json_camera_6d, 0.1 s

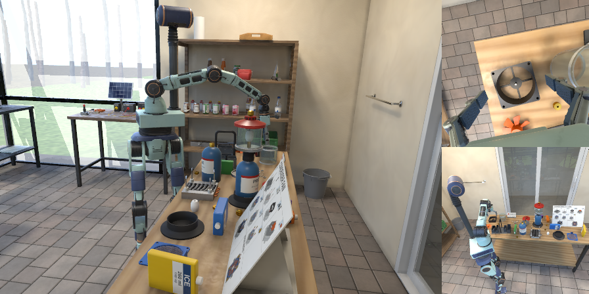R 297 -29 2005, 11 96 24, -5 25 -97, 138. Base. Camera 573, 3 -96 -26
{"arm": {"position": [0.297, -0.029, 2.005], "rotation": [0.992, -0.095, -0.080, -0.054, 0.248, -0.967], "gripper": 0.138}, "base": [0.000, 0.000, 0.000]}

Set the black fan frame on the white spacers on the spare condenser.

{"arm": {"position": [0.297, -0.023, 2.007], "rotation": [0.992, -0.101, -0.079, -0.051, 0.251, -0.967], "gripper": 0.138}, "base": [0.000, 0.000, 0.000]}
